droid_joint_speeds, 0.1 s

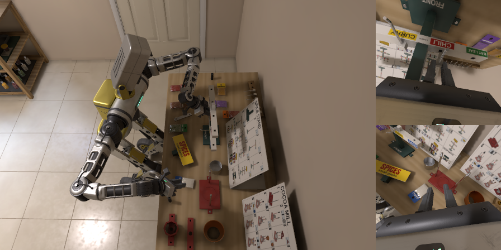R joints 91 93 -79 109 -62 58 -59, 445 -353 217, 55 52 -66, 83 -44 34, 26. L joints 101 29 -95 117 58 -97 104, 482 106 169, 64 20 -74, -30 95 0, 15. Torso joints 280. Base. Camera 641 -757 1402, -18 51 -84, 96 28 -4

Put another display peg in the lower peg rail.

[0.00, 0.00, 0.00, 0.00, 0.00, 0.00, 0.00, 0.76, -0.05, -0.01, -0.03, 0.00, -0.06, 0.02, 0.03, 1.00, 0.000, 0.000, 0.000, 0.00]
